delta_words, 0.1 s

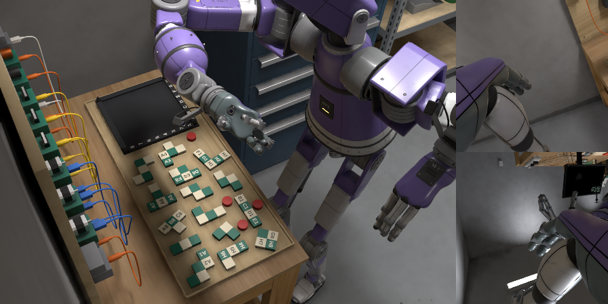R 46 732 636, 7 -59 -80, 86 44 -25, 62, tips 15 8 124, 24 85 125, 6 86 125, -10 40 66. L 347 826 538, 0 100 0, 76 0 65, 96, tips 15 12 123, 21 -106 124, 4 -106 125, -13 -107 122. Base. Camera 1260, 2 77 63, 100 -2 0

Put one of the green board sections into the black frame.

R left 49 down 86 near 20 tipaway 21 cw 10 tipright 14 close 1t500500500m500500500r500500500 L right 0 tipaway 0
